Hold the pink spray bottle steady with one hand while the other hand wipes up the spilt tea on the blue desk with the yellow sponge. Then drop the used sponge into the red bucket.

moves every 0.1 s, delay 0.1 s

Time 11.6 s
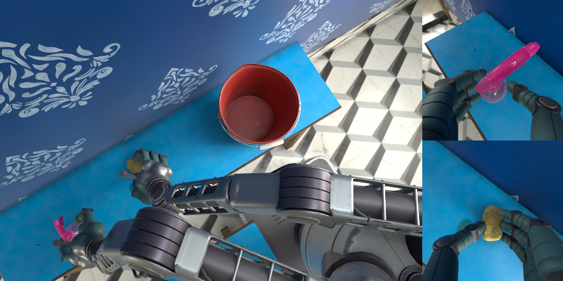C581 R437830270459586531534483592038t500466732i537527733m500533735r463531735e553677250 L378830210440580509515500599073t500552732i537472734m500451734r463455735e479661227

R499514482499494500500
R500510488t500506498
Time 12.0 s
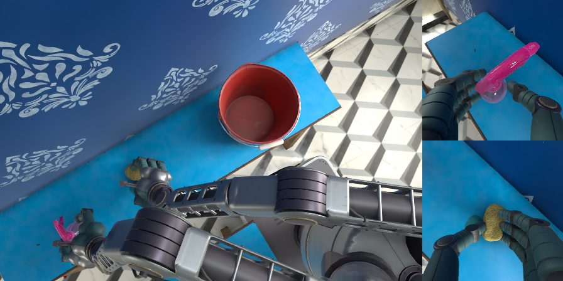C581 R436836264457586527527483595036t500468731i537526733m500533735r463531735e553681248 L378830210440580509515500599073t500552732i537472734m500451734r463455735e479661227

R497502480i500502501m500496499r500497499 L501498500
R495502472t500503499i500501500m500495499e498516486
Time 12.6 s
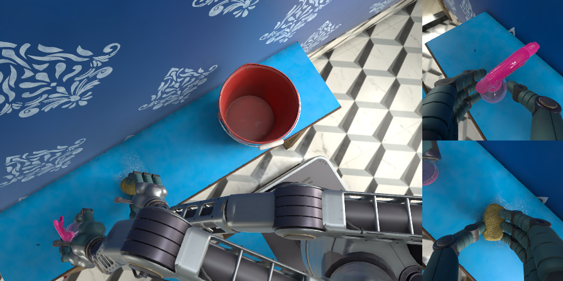C581 R431836249456586527526483595040t500466732i537528734m500534735r463533735e552685240 L378830210440580509515500599073t500552732i537472734m500451734r463456735e479661227

R502501486
R509501497t500506498m500493498
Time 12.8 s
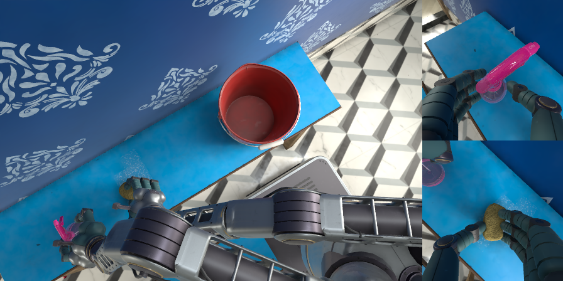C581 R430836245456586527526483595038t500468732i537527734m500534735r463533735e552687237 L378830210440580509515500599073t500552732i537472734m500451734r463456735e479662227

R515501510t500503499i500501500m500494499r500495499
R518501522t500502499m500495499
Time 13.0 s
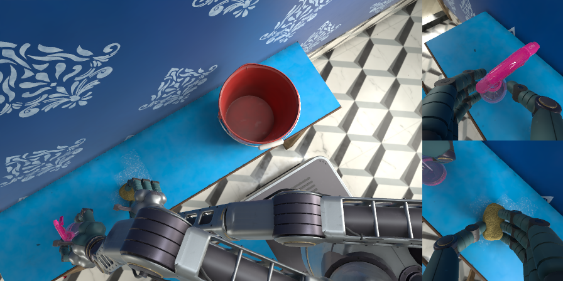C581 R432836245456585527526483595037t500468731i537526734m500534735r463531734e552686236 L378830210440580509515500599073t500552732i537472734m500451734r463456735e479662227

R517501531t500502499r500498500
R515502536t500502499i500502500m500496499r500499500
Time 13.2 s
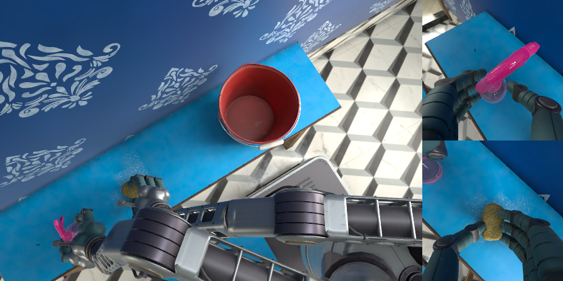C581 R435836251455585526526484595039t500465732i537527734m500533735r463529734e552680239 L378830209440580509515500599073t500552732i537472734m500451734r463456735e479662227

R512502533t500505499i500501500
R510502528t500508498i500499500m500494499r500498500e502503517 L501497500
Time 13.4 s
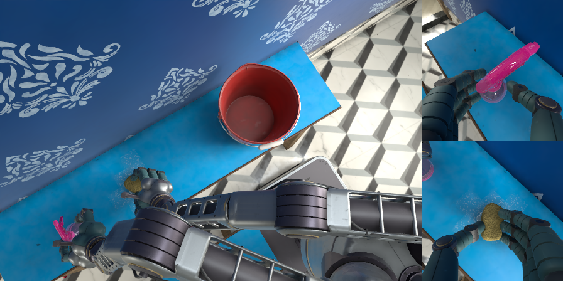C581 R437836256455586526526484595040t500464732i537528734m500533735r463528734e552679241 L378830210440580509515500599073t500552732i537472734m500451734r463456735e479662227

R507498518t500510498i500497500m500493499r500498500e501502509
R506493509r500497500
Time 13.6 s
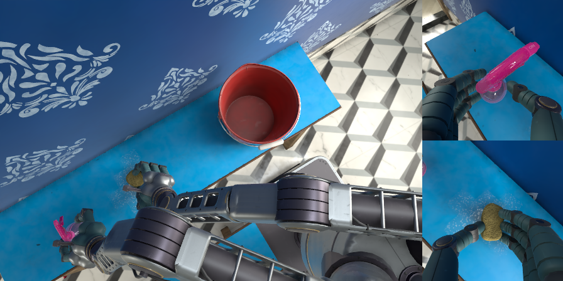C581 R438836261455586526525485595039t500465732i537527734m500532735r463528734e552678244 L378830210440580509515500599073t500552732i537472734m500451734r463456735e479662227

R507481503 L501497499
R510467499t500505499i500501500m500495499r500498499
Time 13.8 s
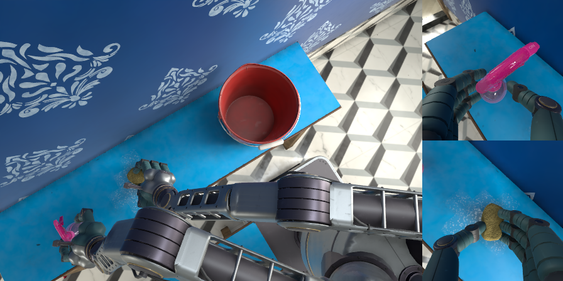C581 R440833262456586526526485595035t500468732i537525734m500532735r463529735e553674245 L378830210440580509515500599073t500552732i537472734m500451734r463456734e479662227

R515458496t500503499m500496499
R524459494t500502500r500498500 L502497500
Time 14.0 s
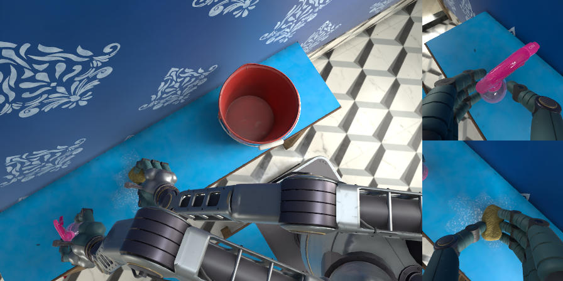C581 R441827262455586526526485595036t500468732i537526734m500532735r463530735e553670244 L378830210440580509515500599073t500552732i537472734m500451734r463456734e479661227

R531464493e508457487
R534468492t500502499e509460482
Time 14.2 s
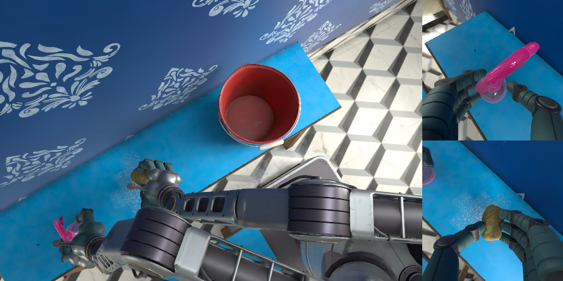C581 R448818260455585525526485595037t500466732i537526734m500532735r463531735e555654239 L378830210440580509515500599073t500552732i537472734m500451734r463456734e479662227

R531473492t500503499i500501501m500497499r500497499
R523481495t500503499
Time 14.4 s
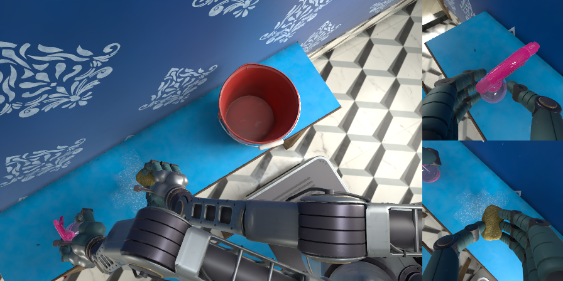C581 R453814259455586525526485596038t500465732i537526734m500532735r463531735e556650235 L378830210440580509515500599073t500552732i537472734m500451734r463456734e479662227

R514489497r500498499e503491512
Rt500503499e500500518 L501498500
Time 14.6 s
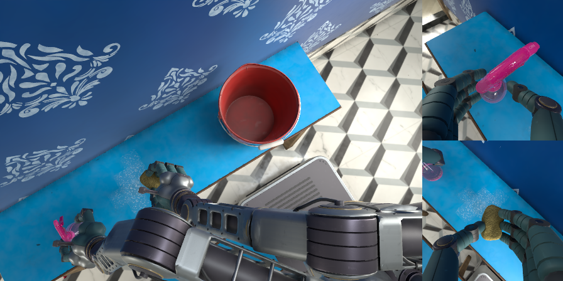C581 R456811258455586526526485595039t500465732i537528735m500533735r463531735e558644231 L378830210440580509515500599073t500552732i537472734m500451734r463456734e479662227

R503497501
hold
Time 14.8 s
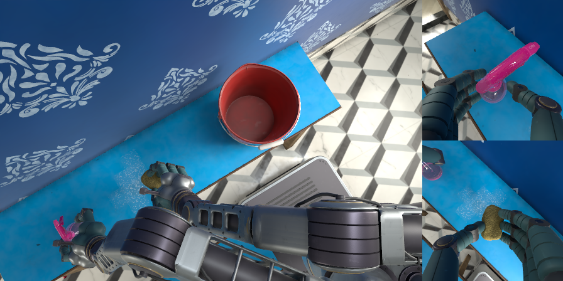C581 R457810258456586526526484595040t500465733i537528735m500533735r463531735e559642233 L378830210440580509515500599073t500552732i537472734m500451734r463456734e479662227

hold
R505494502500501500500
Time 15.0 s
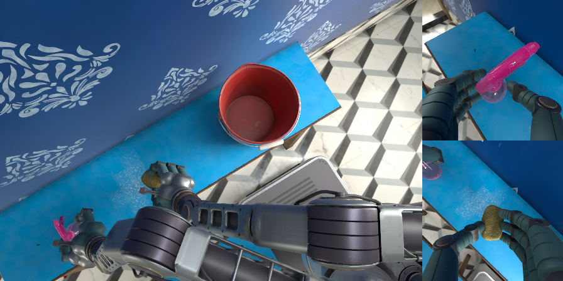C581 R457810258456586526526484595040t500464733i537528735m500533735r463531735e559643234 L378830210440580509515500599073t500552732i537472734m500451734r463456734e479662227

R509489505500502500500
R516479511500503500500e507483504
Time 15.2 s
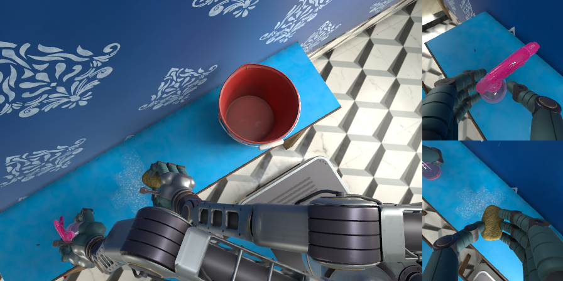C581 R458809259456586527527484595040t500464733i537528735m500533735r463531735e559641235 L378830210440580509515500599073t500552732i537472734m500451734r463456734e479662227

R523471516499504500500e511474505
R528462521500504500500e516465508
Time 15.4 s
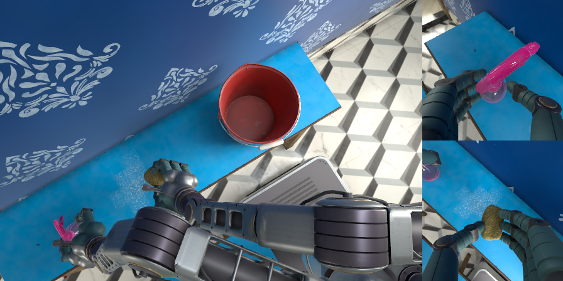C581 R462803262457586527530485594040t500464733i537528735m500533735r463531735e562635234 L378830210440580509515500599073t500552732i537472734m500451734r463456734e479662227

R532459523500504500500e519462512
R535458525500505499500e522461516
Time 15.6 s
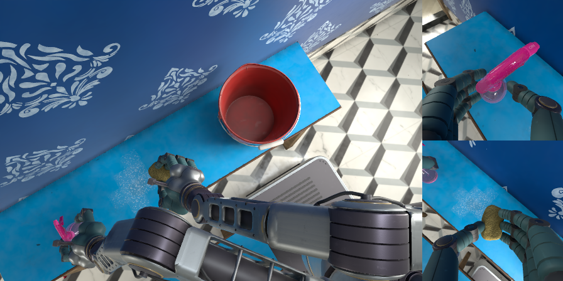C581 R466797265457586528532485594040t500464733i537528735m500533735r463531735e564631234 L378830210440580509515500599073t500552732i537472734m500451734r463456734e479662227

R536459526500505499500e523463518
R536459528500505499500
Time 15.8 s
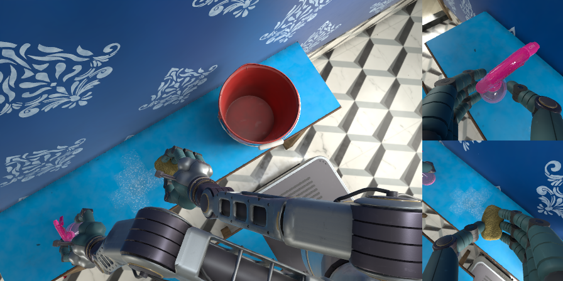C581 R473789270458586529535486593040t500464733i537528735m500533735r463531735e569622235 L378830210440580509515500599073t500552732i537472734m500451734r463456734e479662227

R537461528500505499500
R538462529500506499500 Li500503500r500506499
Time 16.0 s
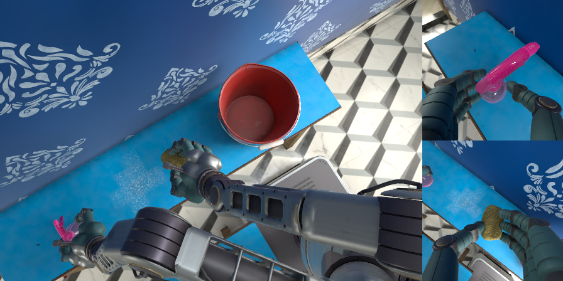C581 R480781275458586530537486592040t500464733i537528735m500533735r463531735e574613238 L378830210440580509515500599073t500552732i537472734m500451734r463456734e479662227

R539463528500506500500
R539465529501505500500
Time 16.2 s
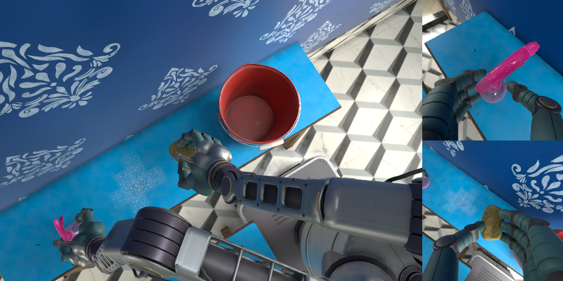C581 R489771282459586531542487590040t500464733i537528735m500533735r463531735e584602243 L378830210440580509515500599073t500552732i537472734m500451734r463456734e479662227

R541467530501505499500e529473515
R542471532500505499500e529476515
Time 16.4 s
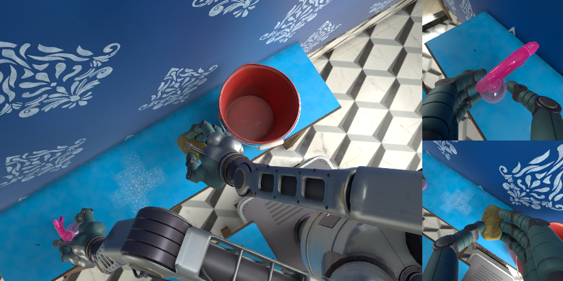C581 R497764288460586533544487589040t500464733i537528735m500533735r463531735e591596246 L378830210440580509515500599073t500552732i537472734m500451734r463456734e479662227

R543475533500505499500
R546484535500506499500
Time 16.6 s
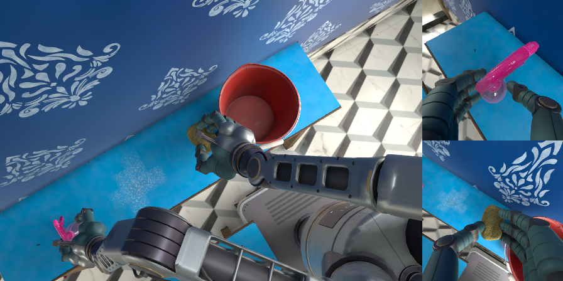C581 R505759294461586533547487587040t500464733i537528735m500533735r463531735e598590249 L378830210440580509515500599073t500552732i537472734m500451734r463456734e479662227

R547492536500506499500
R549502536500506499500
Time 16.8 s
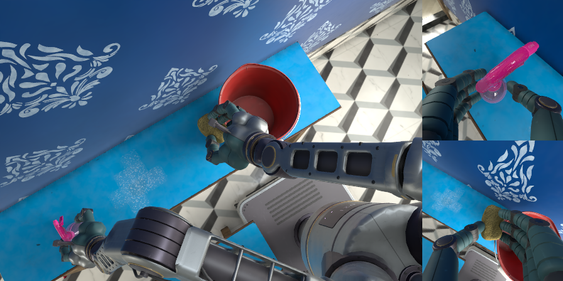C581 R512757300462586534549487586040t500464733i537528735m500533735r463531735e601588251 L378830210440580509515500599073t500552732i537472734m500451734r463456734e479662227

R549508536500505499500
R549509536500505499500
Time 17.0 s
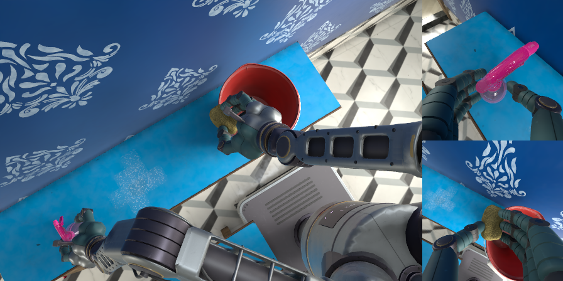C581 R521758307463586536552487584040t500464733i537528735m500533735r463531735e606586258 L378830210440580509515500599073t500552732i537472734m500451734r463456734e479662227

R547507536500505500500
R543504532499505500500
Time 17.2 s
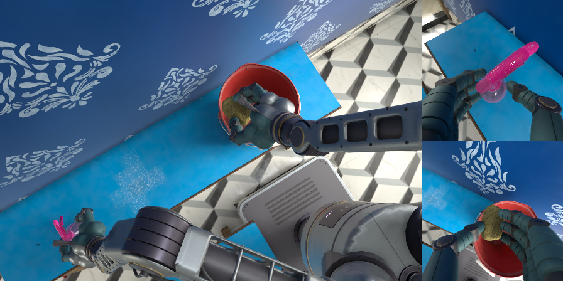C581 R530760314465586537555487583040t500464733i537528735m500533735r463531735e611586267 L378830210440580509515500599073t500552732i537472734m500451734r463456734e479662227

R538503527499505500500
R527500519
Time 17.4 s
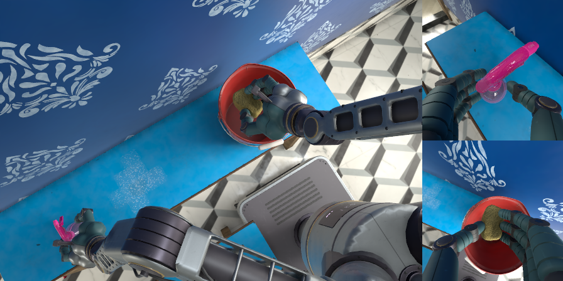C581 R540761322465586538558488580040t500464733i537528735m500533735r463531735e620586278 L378830210440580509515500599073t500552732i537472734m500451734r463456734e479662227

R517500511500503499500
R508499505
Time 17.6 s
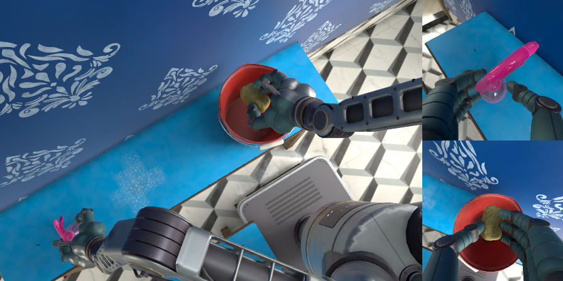C581 R544761325466586538560489579040t500464733i537528735m500533735r463531735e622586280 L378830210440580509515500599073t500552732i537472735m500451734r463456734e479662227

L501497499
L501497499
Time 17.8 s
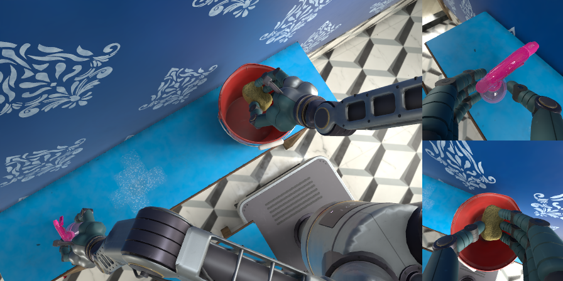C581 R545761325467586538560488579040t500464733i537528735m500533735r463531735e622586280 L378830210440580509515500599073t500552732i537472734m500451734r463456734e479662227

hold
hold
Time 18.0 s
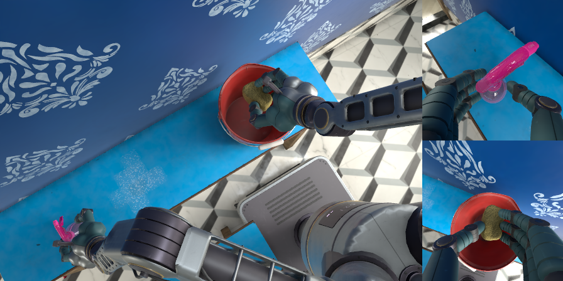C581 R545761325467586538560488579040t500464733i537528735m500533735r463531735e622585279 L378830210440580509515500599073t500552732i537472734m500451734r463456734e479662227

R502498500
hold
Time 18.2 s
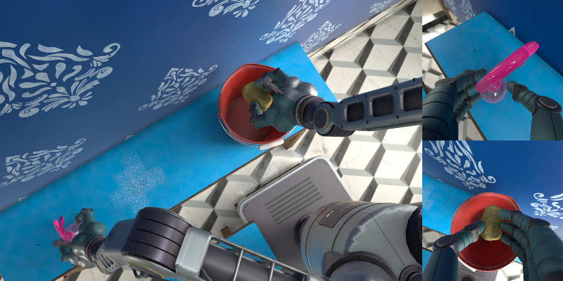C581 R545761325467586538560488579040t500464733i537528735m500533735r463531735e621585279 L378830210440580509515500599073t500552732i537472734m500451734r463456734e479662227

hold
R502499500
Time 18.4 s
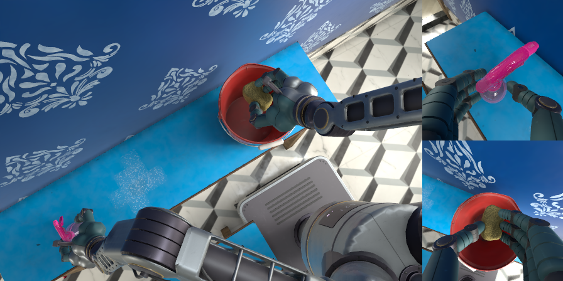C581 R545761325467586538560488579040t500464733i537528735m500533735r463531735e622585279 L378830210440580509515500599073t500552732i537472735m500451734r463456734e479662227

hold
hold
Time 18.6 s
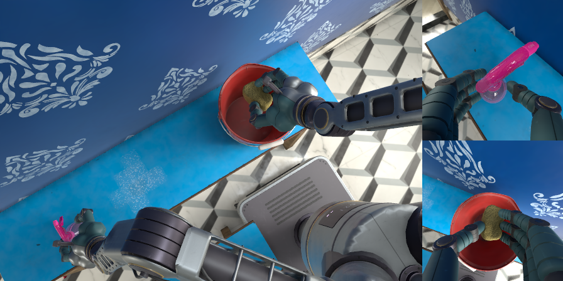C581 R545761325467586538560488579040t500464733i537528735m500533735r463531735e622585279 L378830210440580509515500599073t500552732i537472734m500451734r463456734e479662227

R501498500
hold
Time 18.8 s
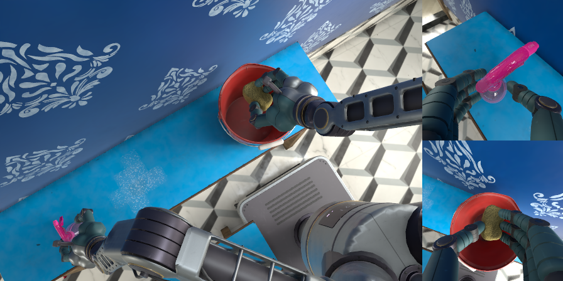C581 R545761325467586538560488579040t500464733i537528735m500533735r463531735e621586279 L378830210440580509515500599073t500552732i537472735m500451734r463456734e479662227

R500500501 Lt500496500i500501500m500502500r500503500
R498505502 Lt500499500i500501500m500501500r500501500
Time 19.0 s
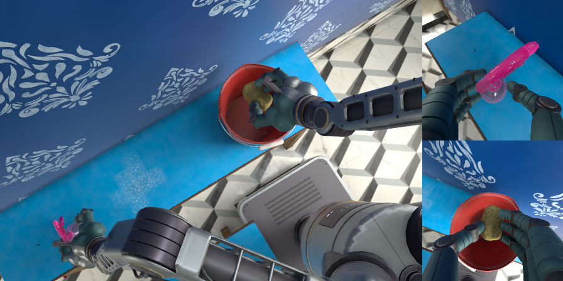C581 R545761325467586538560488579040t500464733i537528735m500533735r463531735e621585279 L378830210440580509515500599073t500552732i537472735m500451734r463456734e479662227

R496514504 Lt500501500i500499500m500499500r500499500
R494525505 Lt500502500i500498500m500498500r500498500
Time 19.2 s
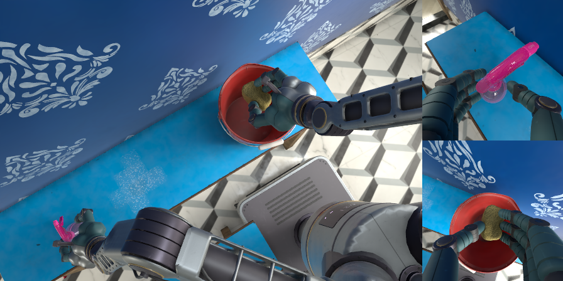C581 R544764326467586539560488579040t500464733i537528735m500533735r463531735e619588281 L378830210440580509515500599074t500553732i537472735m500451734r463455735e479662227

R495534503500499501500 Lt500502500i500497500m500497500r500497500
R497537502 Lt500503500i500497500m500497500r500497500
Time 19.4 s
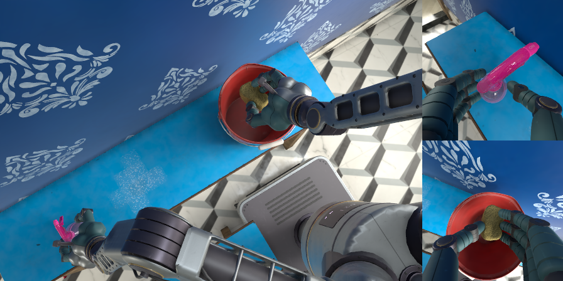C581 R543769327468587538560487579040t500464733i537528735m500533735r463531735e617590284 L378830210440580509515500599076t500554732i537470735m500449734r463454735e479662227

R500537500t500501499i500503500m500499499r500500499 Lt500509500i500487500m500492500r500491500
R501537499t500492500i500513501m500508500r500510500 Lt500514500i500477500m500487500r500486500
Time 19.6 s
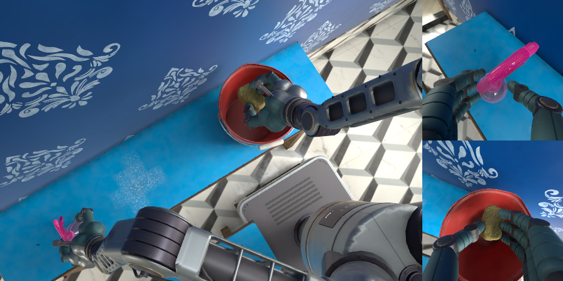C581 R542777327467586538560487579040t500464733i537528735m500533735r463531735e613596290 L378830210440580509515500599080t500556732i537468735m500448734r463452735e479662227

R501535498t500482499i500523500m500518499r500520499 Lt500517500i500469500m500483500r500483500
R501532499t500481499i500524499m500519499r500521499 Lt500518500i500471500m500482500r500482500
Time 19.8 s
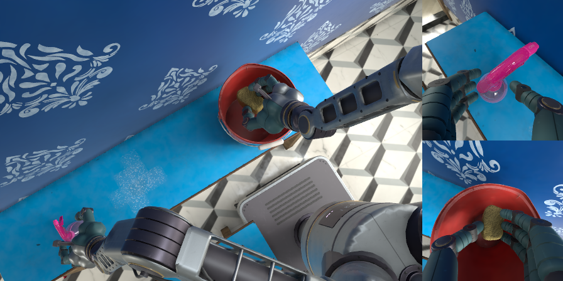C581 R542787327467586539560487579058t500456733i537539735m500542735r463541735e608606298 L378830210440580509515500599102t500567732i537448735m500436735r463440735e479662227

R501524499500499502500t500483499i500516499m500516499r500515499 L501498500t500518500i500474500m500482500r500482500
R502516500t500492500m500507500r500507500 Lt500515500i500481500m500486500r500485500
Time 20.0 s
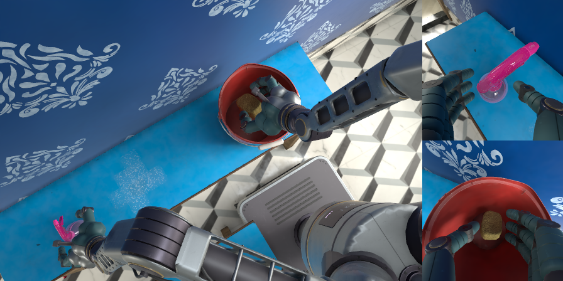C581 R542791327467586539560487579076t500446732i537551735m500552735r463551734e607609300 L378830210440580509515500599119t500575732i537434735m500428735r463432735e479662227

R502507500 Lt500508500m500493500
R502502500 Lt500502500m500499500
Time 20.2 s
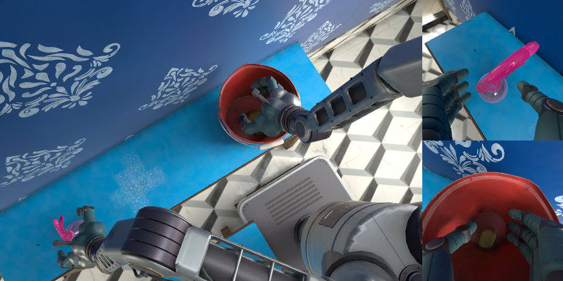C581 R542795327466586539560488579086t500441732i537555734m500556735r463555734e606614304 L378830210440580509515500599138t500585732i537421735m500418735r463421735e479662227

Rt500501500m500499500 Lt500498500m500502500
hold
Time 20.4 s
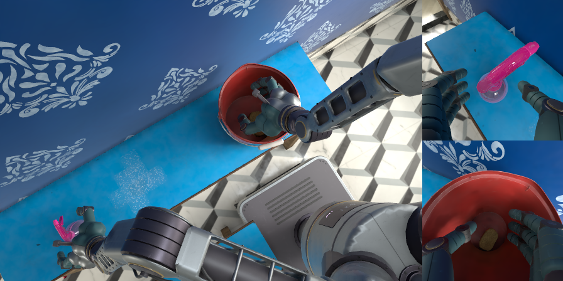C581 R542795327466586538559488580086t500441732i537555734m500556735r463555734e606614305 L378830210440580509515500599137t500584732i537420735m500419735r463420735e479662227

L502496500m500501500
L504494500
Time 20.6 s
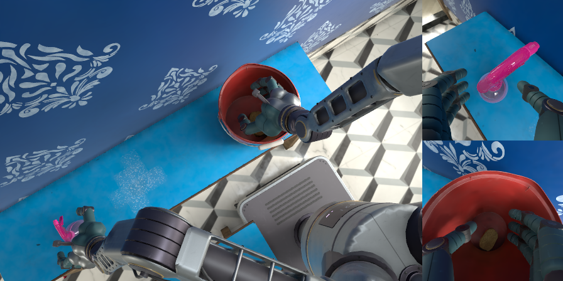C581 R542795327466586538559488580085t500442732i537555734m500556735r463555734e607614305 L378830210440580509515500599135t500583732i537420735m500419735r463420735e479662227

L507490499
L511485498
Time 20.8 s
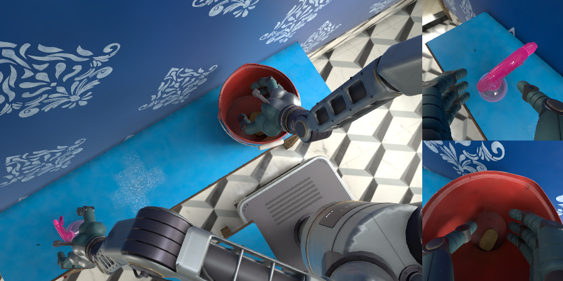C581 R542795327466586538559488580085t500442732i537555734m500556735r463555734e607614305 L379829210440580509515500599135t500583732i537420735m500419735r463420735e479661227

R501495499 L516479498
R502489499 L521474498
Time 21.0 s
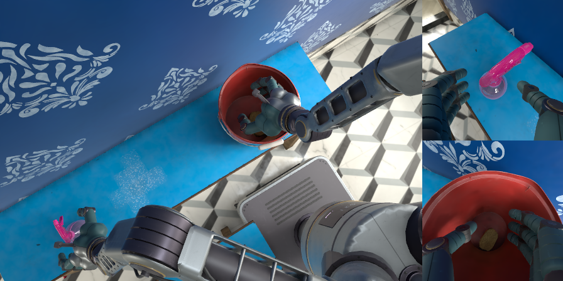C581 R542795327466586538559488580085t500442732i537555734m500556735r463555734e607614305 L382825209440580509515500599135t500583732i537420735m500419735r463420735e481656228

R503476499 L524470497e509472502
R503462498 L525470496e510470501
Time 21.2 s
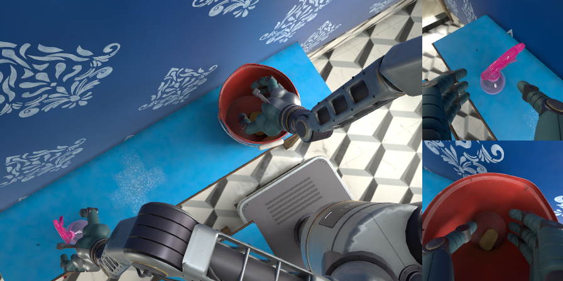C581 R542791327466586538559488580085t500442732i537555734m500556735r463555734e609611303 L387819208440579509515500599135t500583732i537420735m500419735r463420735e483650229

R503451497 L525470496e511471502
R504449497 L525471497e511472501
